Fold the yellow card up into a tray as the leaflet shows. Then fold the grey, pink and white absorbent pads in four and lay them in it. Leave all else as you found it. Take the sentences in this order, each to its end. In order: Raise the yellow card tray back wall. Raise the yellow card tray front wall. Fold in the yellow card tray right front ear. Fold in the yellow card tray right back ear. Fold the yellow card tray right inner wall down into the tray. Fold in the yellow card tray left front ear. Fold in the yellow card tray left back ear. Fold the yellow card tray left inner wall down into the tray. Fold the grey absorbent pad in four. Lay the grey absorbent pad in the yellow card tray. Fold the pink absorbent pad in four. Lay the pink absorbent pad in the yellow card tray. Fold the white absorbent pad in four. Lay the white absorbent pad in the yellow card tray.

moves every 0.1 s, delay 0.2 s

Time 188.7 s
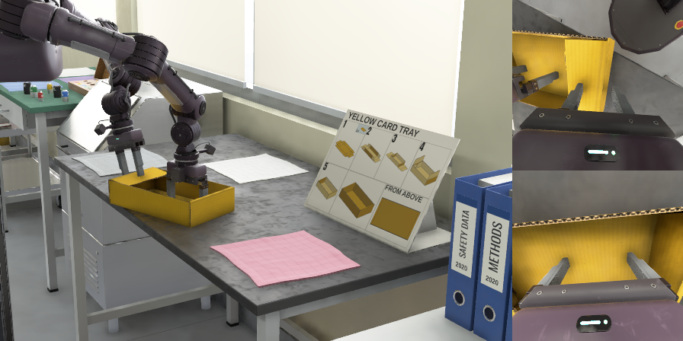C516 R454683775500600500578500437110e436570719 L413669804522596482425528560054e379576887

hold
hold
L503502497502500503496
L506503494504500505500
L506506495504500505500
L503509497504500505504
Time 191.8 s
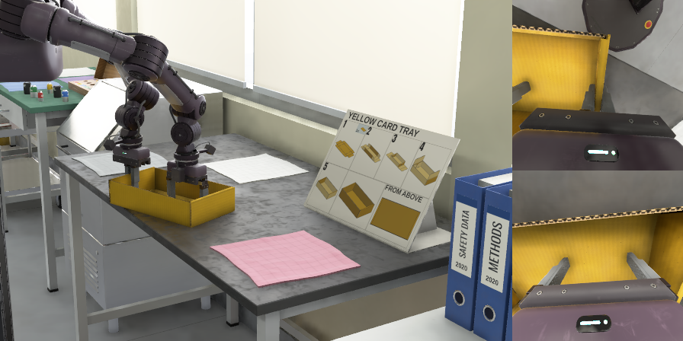C516 R454683775500600500578500437110e436570719 L412680805501600500422501562009e392584873

L499506501
L499507501
L499509501
L499512501
L499513501
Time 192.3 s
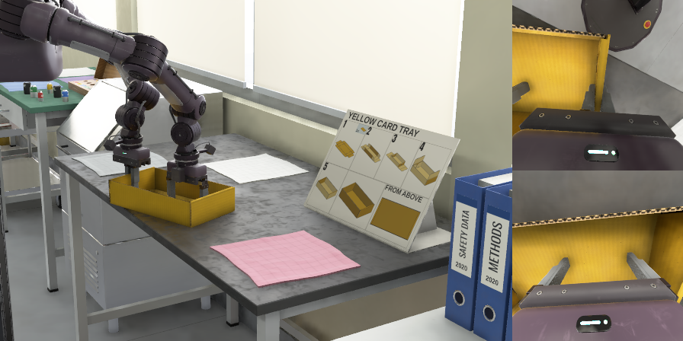C516 R454683775500600500578500437110e436570719 L412680805500600500422500563009e392584872

L499515501500500500507
L499516501
L499514501
hold
hold
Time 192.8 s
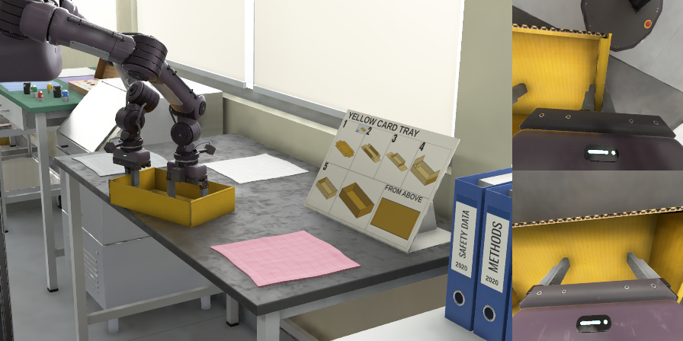C516 R454683775500600500578500437110e436570719 L412682805500600500422500563010e392585872

hold
hold
hold
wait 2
R498491498500499500495 L499502500500500500490
R498471498500499500487 L500500499
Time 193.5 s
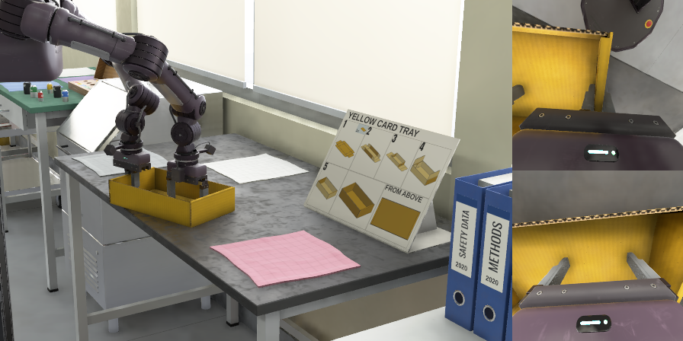C516 R454683775500600500578500437110e436570719 L412683805500600500422500563009e392586871

R499453500501500500500
R498448499500500501480e507470487
R498455499e505473492
R498465499500500500494e503481494 L499500500
R499477498500501500500e502487496 L502500501
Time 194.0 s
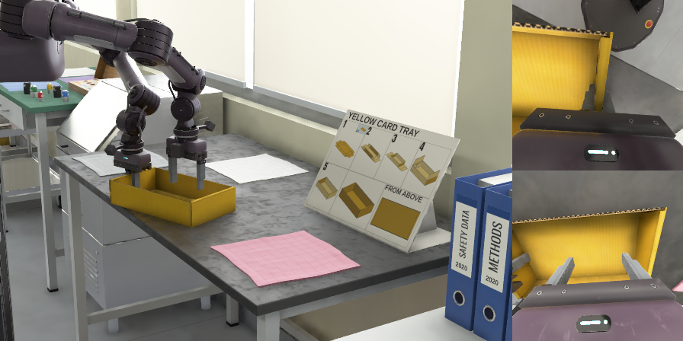C516 R454664775500600500578500438090e439560712 L412683805500600500422500562009e392586872

R499486497500501500495e501492497 L506500501500501500500
R499491494500502500500 L513500501500502500500
R499491492500503500495 L519500502500503500500
R497492490500504500500 L523500503500505500500
R497492489500504500494 L527500504500506500500e513493492
